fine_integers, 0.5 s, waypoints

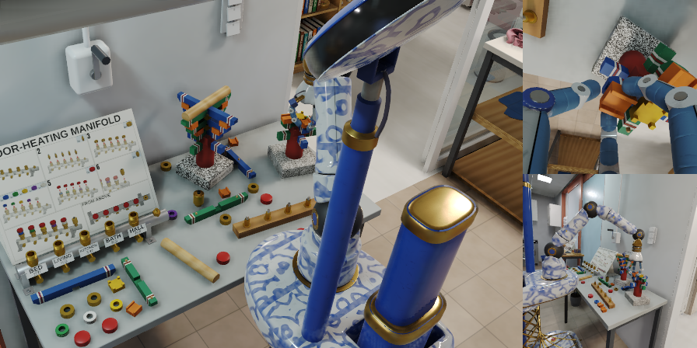R 474 -304 939, 0 -2 -100, 95 -32 1, 27, tips 0 -19 145, 20 10 146, -20 10 146. Base. Camera -528 791 1964, 56 -52 -64, -62 -78 9
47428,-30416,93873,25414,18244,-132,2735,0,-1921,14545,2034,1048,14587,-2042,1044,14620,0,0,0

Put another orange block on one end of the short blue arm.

47428,-30416,93273,25413,18249,-132,1307,0,-1902,14537,1722,1011,14444,-1704,985,14437,2,1,1
